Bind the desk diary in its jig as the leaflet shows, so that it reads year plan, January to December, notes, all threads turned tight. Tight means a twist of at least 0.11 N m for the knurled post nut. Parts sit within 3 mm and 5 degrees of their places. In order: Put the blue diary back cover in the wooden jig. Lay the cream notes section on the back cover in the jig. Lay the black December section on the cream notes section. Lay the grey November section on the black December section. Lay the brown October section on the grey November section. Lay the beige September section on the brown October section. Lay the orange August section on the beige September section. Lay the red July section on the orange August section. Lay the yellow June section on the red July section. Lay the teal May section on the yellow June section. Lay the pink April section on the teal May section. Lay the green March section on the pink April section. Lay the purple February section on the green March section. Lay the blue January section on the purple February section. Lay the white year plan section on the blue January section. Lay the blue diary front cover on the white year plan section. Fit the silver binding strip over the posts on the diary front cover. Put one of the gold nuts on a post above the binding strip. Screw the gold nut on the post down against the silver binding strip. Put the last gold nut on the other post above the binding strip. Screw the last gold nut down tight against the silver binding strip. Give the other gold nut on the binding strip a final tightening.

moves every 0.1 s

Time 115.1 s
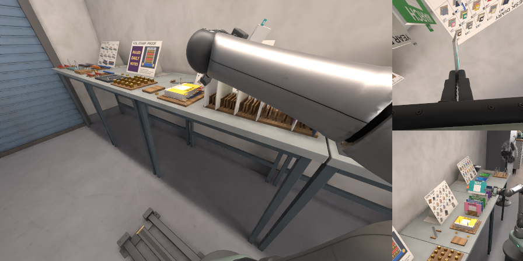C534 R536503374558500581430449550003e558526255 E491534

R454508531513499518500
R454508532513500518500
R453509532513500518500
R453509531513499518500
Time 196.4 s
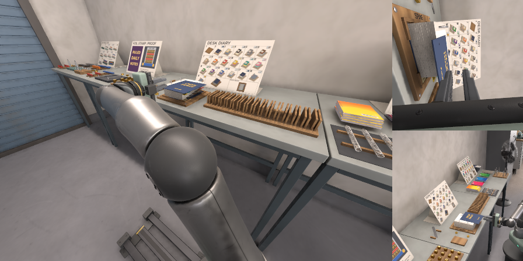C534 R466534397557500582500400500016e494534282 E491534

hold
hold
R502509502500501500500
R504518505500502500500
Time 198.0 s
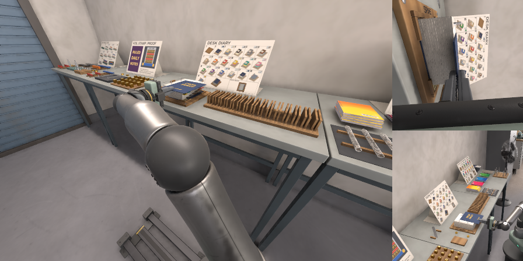C534 R473544405560500580500400500002e493536287 E491534

hold
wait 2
R500491500
R500483501
R500483507
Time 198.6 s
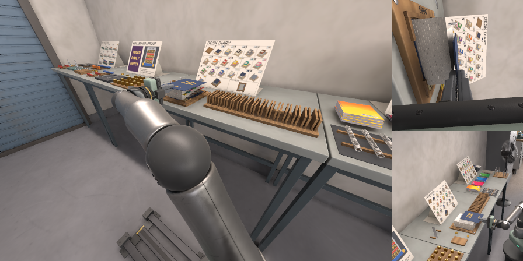C534 R473542405560500580500400500002e493536287 E491534

R498489515
R497495522500498499500
R497499524
R498499520501498500500
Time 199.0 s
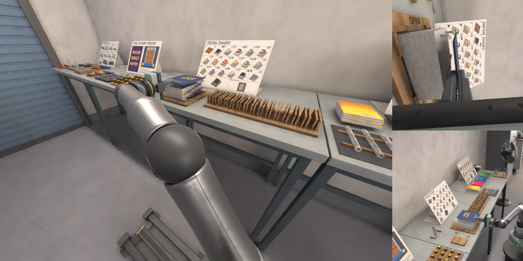C534 R472537413559500581500400501002e490540293 E491534

R498500514
R499499508
R500500505
hold
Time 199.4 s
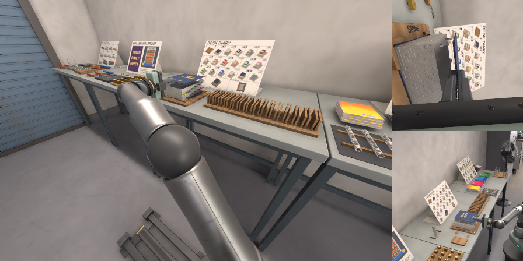C534 R471537418558500582500400500002e489542296 E491534

R500500501
hold
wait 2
R499502500
R499504500
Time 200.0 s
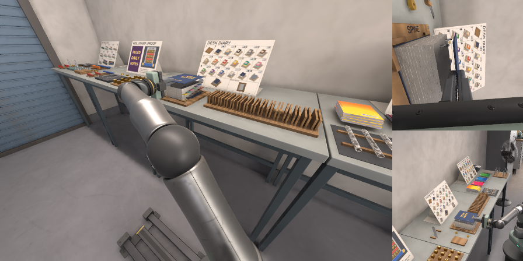C534 R471538419558500582500400500002e489542296 E491534

R500506500
R500506500
R500506500
R500506500
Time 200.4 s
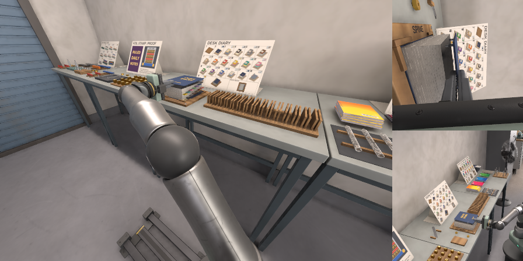C534 R471540419557499582500400499002e489542296 E491534

hold
R500504500498500500500
hold
hold
R500499500
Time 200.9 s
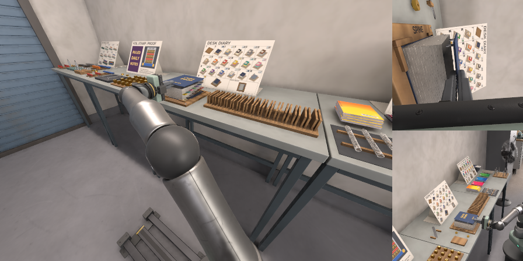C534 R471540419557499582500400498002e489542296 E491534

R500494500
R500492500
R500493500
R500496500
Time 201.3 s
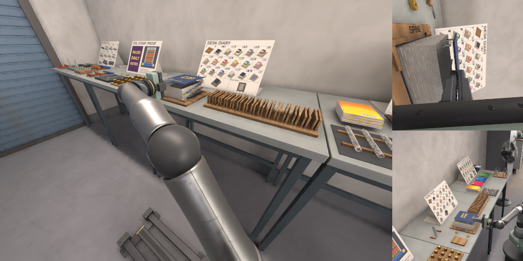C534 R471538419557500582500400500002e489542296 E491534

hold
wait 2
R500501501
R501503501
R501505501
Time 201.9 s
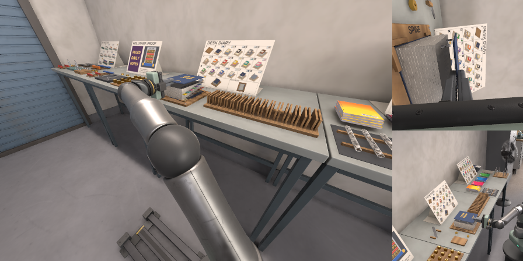C534 R471538419557500582500400500002e489542296 E491534

R500505500
R500506500
R500506500
R500504500
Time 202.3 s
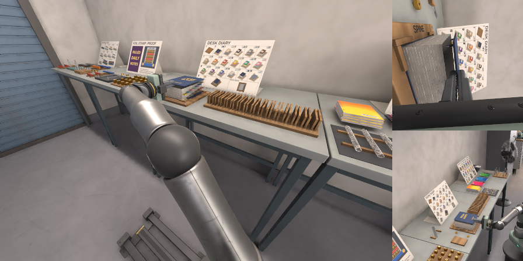C534 R472541419557500582500400500002e489542296 E491534

hold
hold
hold
R500498500
R500497500500500500510
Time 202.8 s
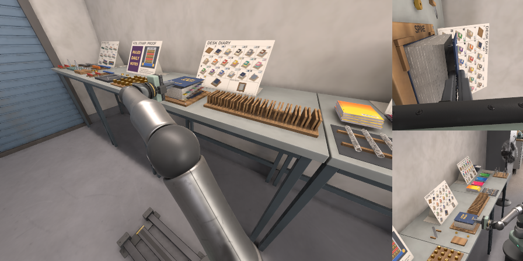C534 R471541419557500582500400500002e489542296 E491534

R500497500
hold
hold
R500501498
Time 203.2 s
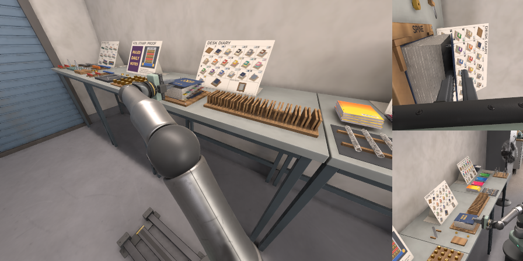C534 R471540419557500582500400500012e489542296 E491534

R500500488e501494488
R500499478
R500499475
R501500479
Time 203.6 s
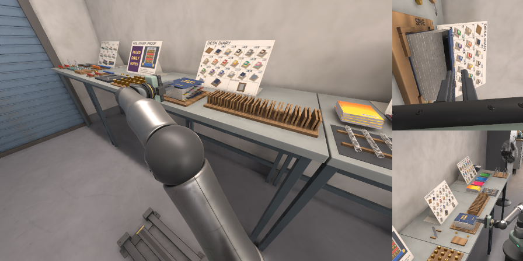C534 R471540411557500582500400500012e491538290 E491534

R500500487
R500500496
hold
hold
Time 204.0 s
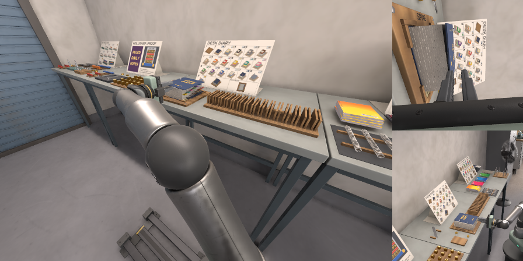C534 R471540408557500582500400500012e492537288 E491534

R503502502
R506505503
R508504505
R506501505
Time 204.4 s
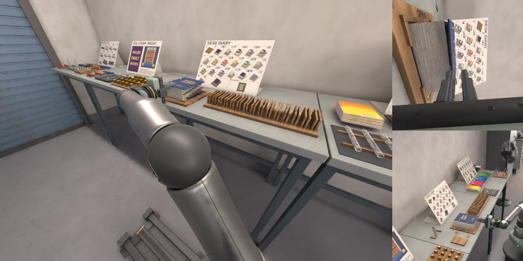C534 R474541410557500582500400500012e493536288 E491534

R504500504
R502500503
R501500503
R500500502
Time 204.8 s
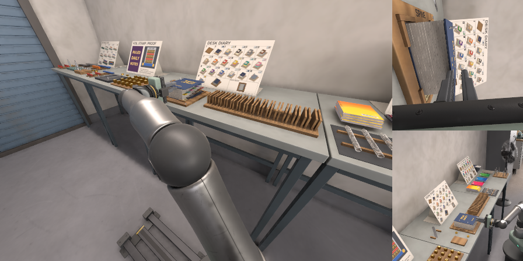C534 R475541411557500582500400500012e493537289 E491534

R500500502
hold
hold
hold
R499500498
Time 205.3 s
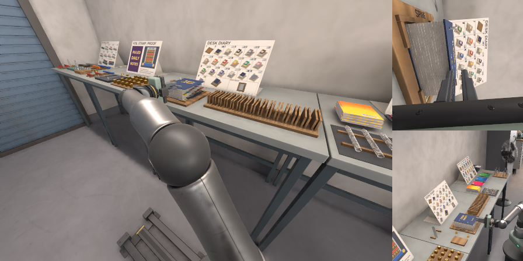C534 R475541411557500582500400500012e493537289 E491534

R497500496
R495500494
R494500493
R495500495
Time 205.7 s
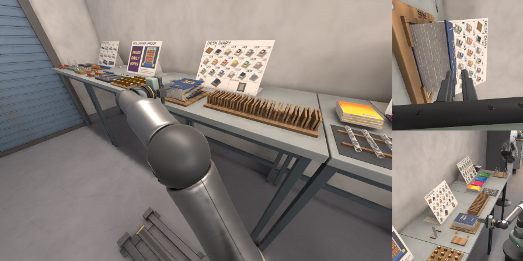C534 R473541409557500582500400500012e493536288 E491534

R497500497
hold
hold
hold
R500499500
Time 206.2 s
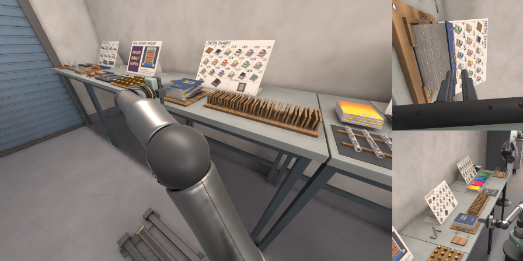C534 R472541408557500582500400500012e493536288 E491534

R500497500e499497499
R500494500e499494499
R500491500e499490500
R500488500e500487500
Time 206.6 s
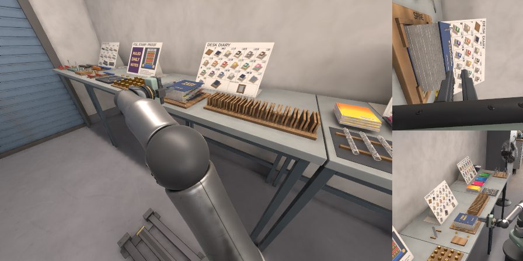C534 R472541408557500582500400500012e492537288 E491534

R500484500e500484500
R500481500e500482500
R500478500e500480500
R500476500e500479500
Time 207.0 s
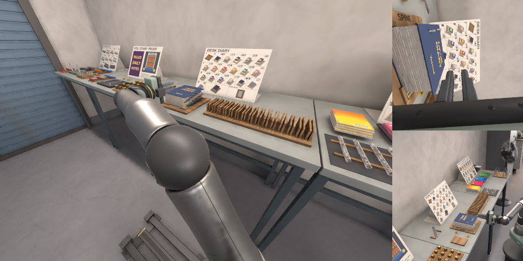C534 R472540408557500582500400500012e492538288 E491534

R500475500e501479501
R500478500e500480501
R501480500e500480500
R500480500e500480500
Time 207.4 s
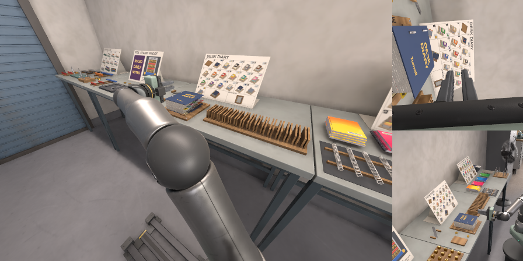C534 R472540408557500582500400500012e493536288 E491534

R500480500e500480500
R500481500e499480500
R500481500e500480500
R500481500e500480501
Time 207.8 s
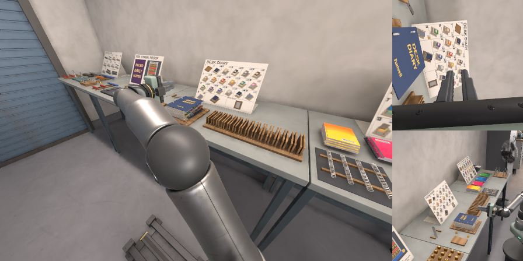C534 R472540408557500582500400500012e493537288 E491534

R500480500e500480500
R500480500e499480500
R500479500e500480500
R500480500e500480501
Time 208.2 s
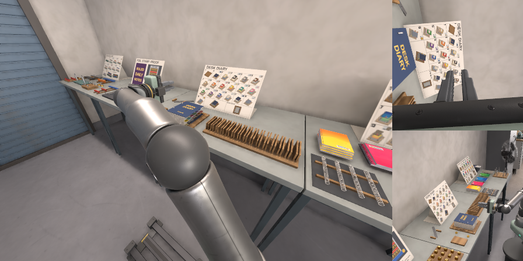C534 R472539408557500582500400500012e493537288 E491534

R500480500e500480500
R500481500e500480500
R500481500e500480500
R500481500e500480500
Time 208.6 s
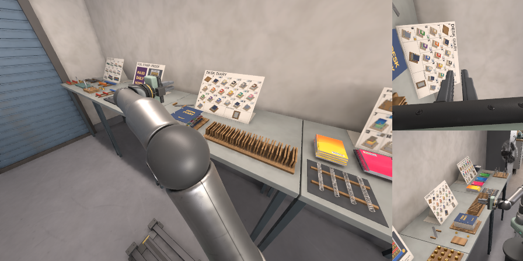C534 R472540408557500582500400500012e493536288 E491534

R500479500e500480500
R500479500e500480500
R500480500e500480500
R500481500e500480500
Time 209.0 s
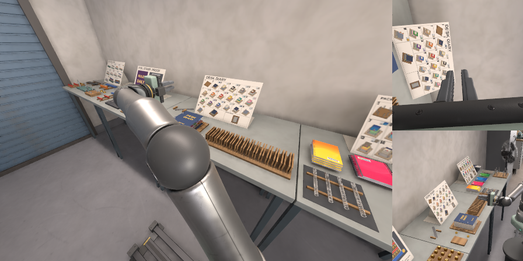C534 R472540408557500582500400500012e493536288 E491534

R500481500e500480500
R500479500e500480500
R500479500e500480500
R500481500e500480500
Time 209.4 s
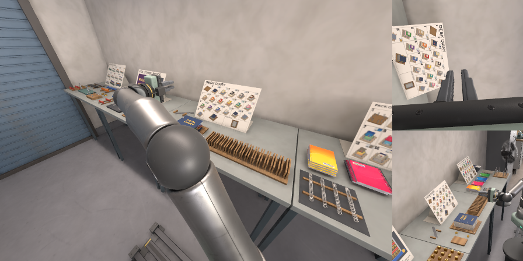C534 R472539408557500582500400500012e493536288 E491534

R500481500e500480500
R500479500e500480500
R500480500e500480500
R500481500e500480500
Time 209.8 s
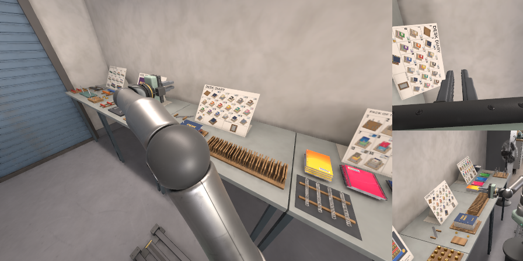C534 R472540408557500582500400500012e493537288 E491534

R500480500e500480500
R500480500e500480500
R500480500e500480500
R500480500e500480500
